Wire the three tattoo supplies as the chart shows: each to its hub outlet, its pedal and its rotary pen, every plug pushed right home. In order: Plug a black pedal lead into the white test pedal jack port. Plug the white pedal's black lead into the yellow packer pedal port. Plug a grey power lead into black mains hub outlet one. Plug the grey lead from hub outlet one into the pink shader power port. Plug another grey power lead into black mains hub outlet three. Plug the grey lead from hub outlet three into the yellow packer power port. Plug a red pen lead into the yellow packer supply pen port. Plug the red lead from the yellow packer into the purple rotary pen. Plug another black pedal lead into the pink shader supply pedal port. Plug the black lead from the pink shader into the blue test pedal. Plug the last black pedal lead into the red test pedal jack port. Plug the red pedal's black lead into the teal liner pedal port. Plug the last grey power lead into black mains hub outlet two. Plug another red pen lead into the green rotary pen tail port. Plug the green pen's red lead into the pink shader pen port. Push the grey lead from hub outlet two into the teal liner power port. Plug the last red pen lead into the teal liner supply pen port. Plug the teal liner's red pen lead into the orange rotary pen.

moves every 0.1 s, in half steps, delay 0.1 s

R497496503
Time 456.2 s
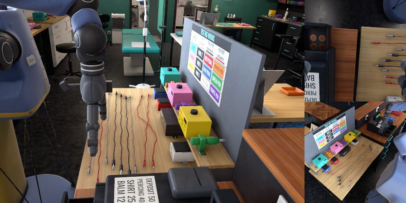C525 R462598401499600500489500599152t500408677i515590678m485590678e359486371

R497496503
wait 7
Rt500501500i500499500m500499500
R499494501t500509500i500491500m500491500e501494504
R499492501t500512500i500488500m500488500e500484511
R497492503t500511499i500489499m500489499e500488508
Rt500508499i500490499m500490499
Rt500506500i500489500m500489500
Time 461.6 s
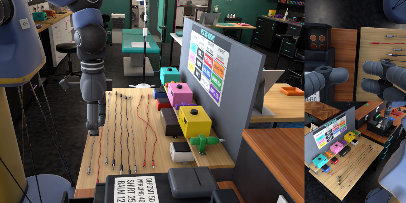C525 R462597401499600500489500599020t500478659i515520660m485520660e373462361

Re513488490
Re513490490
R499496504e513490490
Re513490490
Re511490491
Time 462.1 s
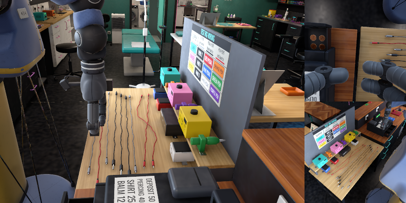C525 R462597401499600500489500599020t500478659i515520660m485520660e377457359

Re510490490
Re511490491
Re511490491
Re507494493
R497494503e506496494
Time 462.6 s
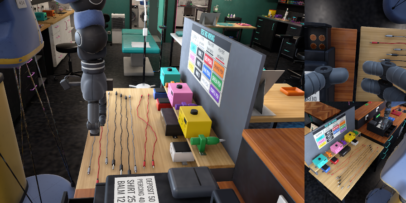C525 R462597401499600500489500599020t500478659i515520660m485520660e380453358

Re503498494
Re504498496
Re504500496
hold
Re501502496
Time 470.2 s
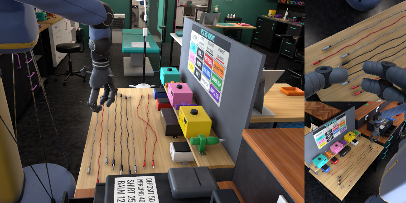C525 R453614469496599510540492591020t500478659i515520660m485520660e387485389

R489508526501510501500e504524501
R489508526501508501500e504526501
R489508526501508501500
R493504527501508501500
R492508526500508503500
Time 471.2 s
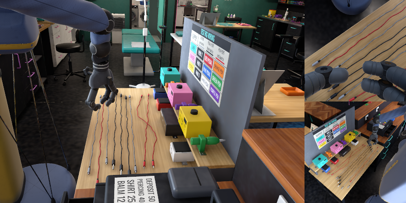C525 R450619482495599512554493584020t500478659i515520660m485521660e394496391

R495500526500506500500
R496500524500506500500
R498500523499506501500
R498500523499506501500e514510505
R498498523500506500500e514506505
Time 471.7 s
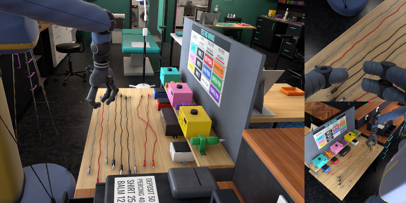C525 R449620488494599512559494580020t500478659i515520660m485521660e398500393

R497496520499506501500
R497496520497506500500
R499496518e513506504
R499496518499504499500
R499494516497506500500
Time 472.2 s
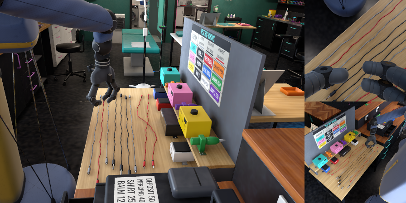C525 R450619492495599511563495578020t500478659i515521660m485521660e402503395

R496496516497506500500
R499494516497504500500
R499494513497504500500e514496505
R500494511497504500500
R500492511497504497500e516482504
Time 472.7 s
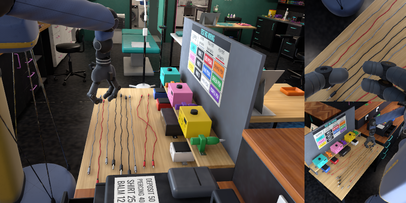C525 R450619496495600508566497575020t500478659i515520660m485521660e406504397

R500492511497504497500e521468507
R500488511496504499500
R502486510496506499500e524462510
R502488510496506499500e521470510
R503488508496506499500e518472507
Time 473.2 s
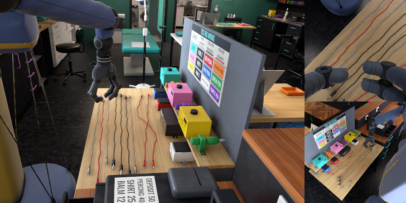C525 R451618497496600507568498573020t500478659i515520660m485520660e410501399

R502488507494506497500e519478510
R502486507494506497500e517480508
R500490506496504499500e511488505
R499492504497504500500e504494501
R500492503e501494499
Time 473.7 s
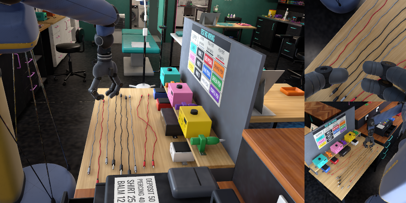C525 R452616498498600504571499571020t500478659i515520660m485521660e414497401

R500492503499502499500e501494501
R500494503497502497500e501498501
R500494503497502497500e504496501
R500494503497502500500
R500492503499502499500
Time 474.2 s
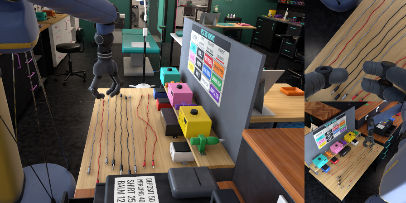C525 R453615498499600502572500569020t500478659i515520660m485521660e417495403

R499494501499502499500
R499494501499502499500
hold
R499494501e501494501
R499494501499502499500
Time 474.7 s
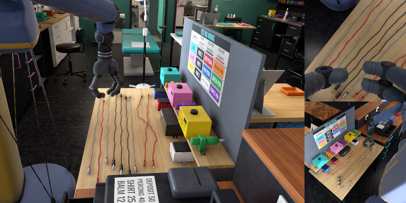C525 R453614498499600501573500568020t500478659i515520660m485520660e417494403

hold
hold
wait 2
R504508487500506500500
R509520470500512500500
R518534450500520500500
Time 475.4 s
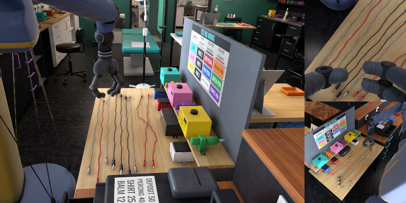C525 R454616496500600500576500565020t500478659i515520660m485521660e415495402

R523546436500528500500
R526554425500532500500
R527556423499532499500
R527554423499532499500
R528556422499532499500
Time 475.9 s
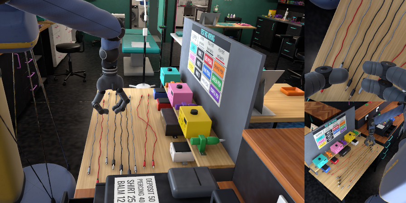C525 R462631476499600500591501541020t500478659i515520660m485521660e406498397

R528556422500534497500
R527556420500534497500
R527554420499532499500
R528554422499532499500
R527548423500528497500
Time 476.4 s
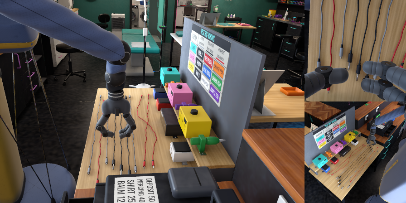C525 R471647454499600500599501511020t500478659i515521660m485521660e403500395

R526540427500524497500
R522528440500516497500
R515518459499510499500
R505506477499506499500
hold
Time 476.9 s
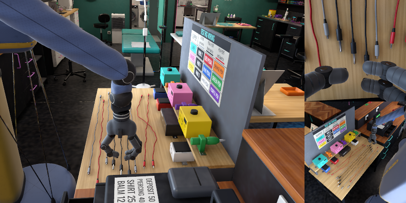C525 R476655440499600500600501497020t500478659i515520660m485521660e403501395

hold
hold
hold
hold
R506512494500496500500t500501500i500499500m500499500
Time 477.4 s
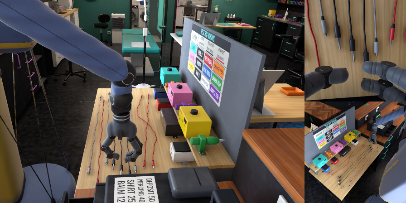C525 R476655440500600500600500497020t500478659i515520660m485521660e403501395

R514528486500492500500
R522544477500488500500
R529556470500484500500
R529560470500484500500e554516530
R524556476500488497500
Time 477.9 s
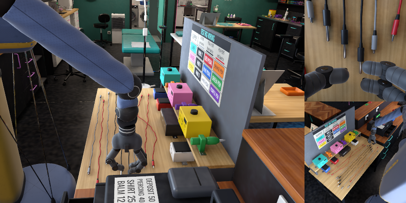C525 R483670432499600500600501509018t500479659i515520660m485520660e413504401

R514544486500492497500
R500534497e523522517
R495516514e513520510
R493504527
R493504535
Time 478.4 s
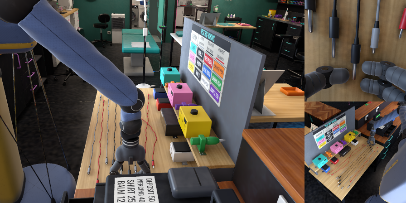C525 R484676434500600500599500512017t500480658i515519659m485519659e417508404

R493504535i500501501m500501501
R495504537t500499502m500501502
R493504535i500501502
R492506531t500498502m500502502
R493510524i500502502
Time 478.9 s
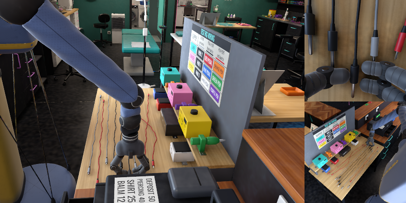C525 R483676442500600500599500512015t500480657i515518659m485518659e419509405

R493510516t500497502m500503502
R494510509t500497503i500503503m500503503
hold
Rt500496504m500504504
Ri500504503
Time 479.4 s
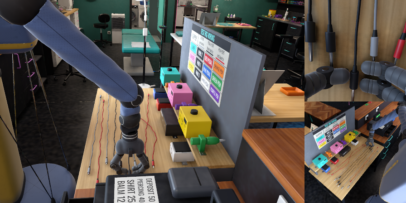C525 R483676443500600500599500512015t500480657i515518659m485518659e419509405

hold
Rt500495504i500504503m500505504
R496504507i500505504
R496498507t500495505
R496494507m500505504
R496492507t500496503m500505503
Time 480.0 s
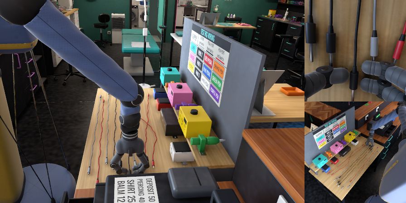C525 R483675443500600500599500512020t500478660i515521662m485520661e419509405

R497492506
Rt500498501i500501500m500502501
Ri500498498m500501500
Rt500501499m500499499
Rt500502498i500498498m500497498
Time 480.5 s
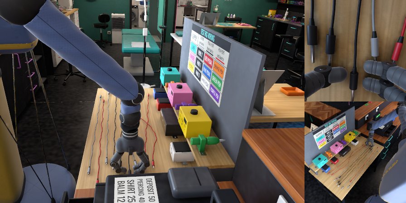C525 R483675444500600500599500512024t500475662i515522662m485523663e419508405

Rt500503498m500497498
Rt500503498i500499499
Rm500499499
Rt500501499m500499499
hold
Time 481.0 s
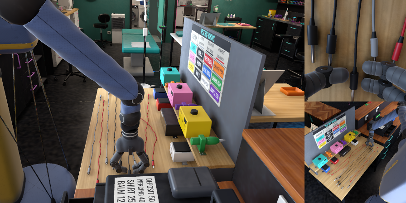C525 R483675444500600500599500512019t500479659i515520660m485520661e419508405

hold
hold
Rt500504500i500495500m500495500
hold
Rt500504500i500495500m500495500
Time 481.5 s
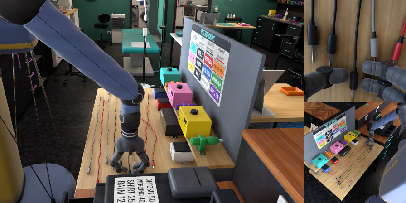C525 R483675444500600500599500512012t500482659i515517660m485517660e419508405

Rt500504500i500495500m500495500
Ri500495500m500495500
Rt500499500i500495500m500499500
Ri500495500
Rt500500499i500500499m500499499
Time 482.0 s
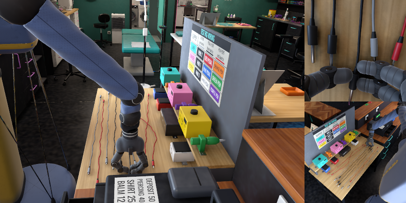C525 R483675444500600500599500512006t500484659i515511660m485513661e419508405

Rt500505498i500499499m500496499
hold
R497492500t500505498i500497498m500496498
R499482501t500505497m500495497
R497472503500494500500t500506497i500496498m500494497
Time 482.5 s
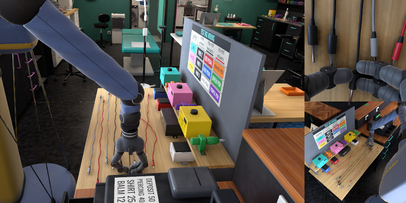C525 R483674444500600500599500512004t500485659i515510660m485513661e418508404

R499464504500484500500
R499464504499476499500t500507497i500495498
R500464506497468500500
R502464507499464501500t500508496i500494497m500492497
R503464508500464500500e499490499
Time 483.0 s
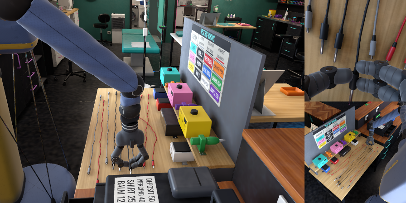C525 R484666445500600499595500532004t500485659i515510660m485513661e415505402

R503464508499462499500t500509495i500493496m500491496e499490499
R503466511499462499500e504488501
R502472513497464500500t500510494i500492496m500490495e506492503
R504474515497464500500e507498504
R506478517500462500500t500511493i500492495m500489494
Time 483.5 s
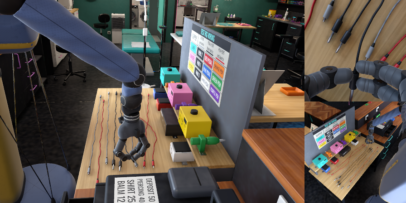C525 R485658447501600499579500562004t500485659i515510660m485513661e414502401

R509480520500462500500
R509484522500464500500t500512493i500491495
R510488527499464499500
R512492528499464499500t500513492i500490494m500488493
R513494529499464499500
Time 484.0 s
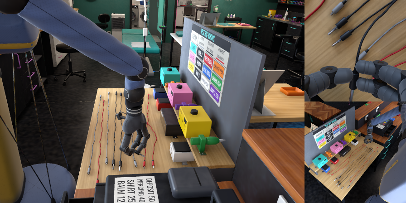C525 R488654453502600499553500585003t500485659i515510661m485513661e417502403

R516496529499464499500t500514492i500489494m500487493
R516496529500462500500
R515496531500462500500t500515491i500489493m500486493e529500519
R515496531499464499500e527496518
R515498531500464497500e530496521
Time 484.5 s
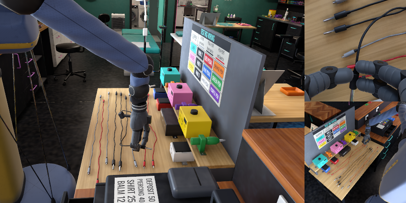C525 R493654462502600499517500599003t500485659i515510661m485513661e423502407

R515504531500464497500e531500522
R522512529500464497500e532508525
R527526529500466500500e539522532
R532546525500474500500
R538566518501486499500
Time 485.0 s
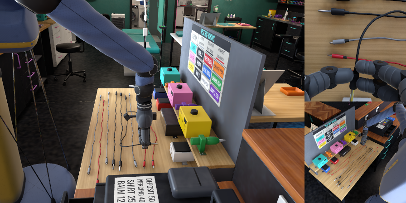C525 R499659469503600500488500599003t500485659i515510661m485513661e433505415

R538560509
R535540507
R527516504500500497500
hold
R500496500499500499500
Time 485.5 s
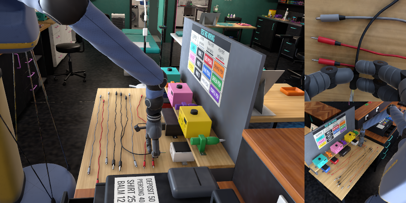C525 R509671471503600501484500599003t500485659i515510661m485513661e440510422

hold
hold
hold
hold
R501498501
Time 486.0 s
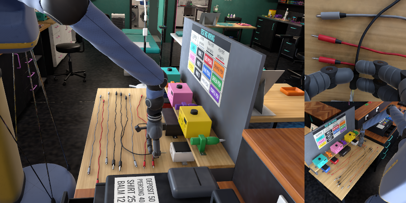C525 R509671471503600500484500599003t500485659i515510661m485513661e440510422

R506498503500498500500
R509498503
R509496503
R507498501500498500500
R507498501499498501500
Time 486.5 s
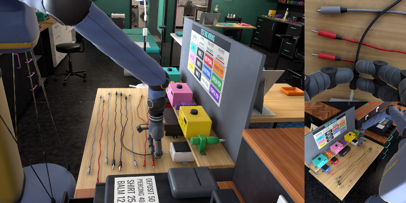C525 R511672471503600501482500598003t500485659i515510661m485513661e442511424

R507498501
R509496503
R508496500
R508496500
R509496503
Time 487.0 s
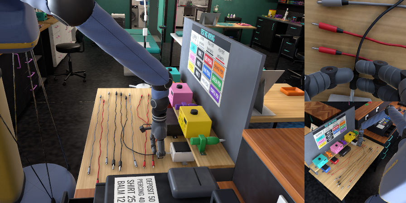C525 R514672471503600500482500598003t500485659i515510661m485513661e444511426

R507496504500498500500
R509496503
R510496504
R510496504
R509496503
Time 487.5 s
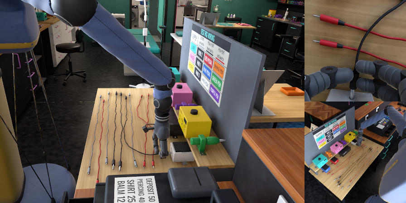C525 R517672471502600500481500598003t500485659i515510661m485513661e445512428

R511496503
R513496504
R513496504
R511496503
R516496504
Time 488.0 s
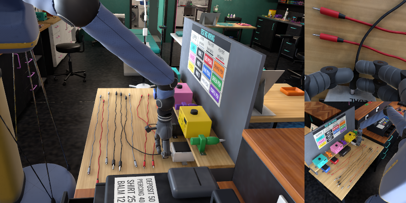C525 R519672471502600500481500598003t500486659i515510661m485513661e447512429

R517496505
R521496507
R524496507
R520496505
R516496504
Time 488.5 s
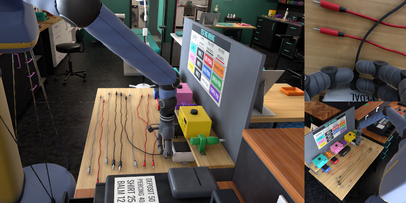C525 R522672472502600500481500598003t500486659i515510661m485513661e448513431

R517496505
R521496504
R526496505
R499498501500500500500
R497496503
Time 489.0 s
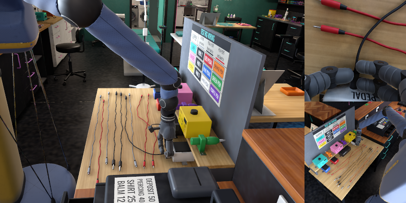C525 R522672472502600500482500598003t500486659i515510661m485513662e448513432

R497498503500500500500
hold
hold
hold
R499496504i500488493m500486492
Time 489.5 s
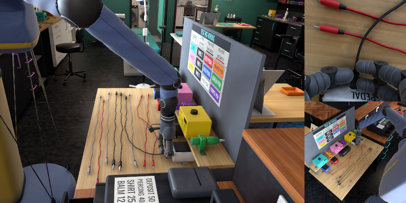C525 R522672472502600500482500598003t500486659i515510661m485513661e448513431

Rt500511493i500492495m500490494
R496496504t500501497i500502498m500500497
R494496503t500494499i500509499m500507498
Rt500493500i500511500m500508499
R493490502t500492501m500508501
R486474500t500496500m500503500
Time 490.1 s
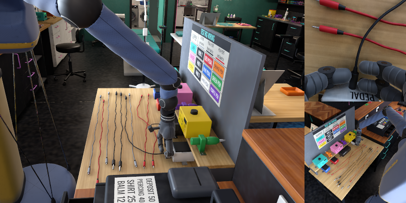C525 R522672472502600500481500598016t500480659i515519660m485519660e447512430

R480456500t500499500i500501500m500501500
R470432502t500501500
R462416510500496500500
R455434546500486500500e486472483
R457462584500476500500e514484511
